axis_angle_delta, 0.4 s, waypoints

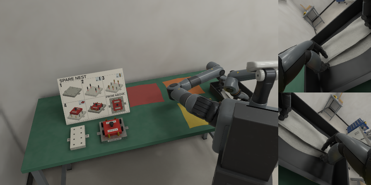R 479 41 840, 1 -1 -100, 60 -80 1, 5, tips 17 32 123, 25 62 124, 6 44 71, -13 41 63. L 638 154 840, 1 0 -100, -61 79 -1, 8, tips 17 -28 123, 25 -62 124, 6 -44 71, -13 -41 64. Base. Camera -804 128 1778, 73 37 -58, 41 -91 -6

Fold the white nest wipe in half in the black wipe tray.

right position: -0.1 0.1 -0.2; rotation: -0.11 0.99 0.08 0.2; gripper: 4.2; thumb: 0.0 -3.0 0.2; index: 0.3 2.9 0.2; middle: 0.0 0.0 0.3; ring: 0.0 -0.1 0.3
left position: -0.1 0.2 -0.3; rotation: -0.77 -0.64 0.03 0.1; gripper: 4.2; thumb: 0.0 2.7 0.1; index: 0.3 -2.8 0.1; middle: 0.0 0.0 0.3; ring: 0.0 0.0 0.2
base: 0.0 0.0 0.0
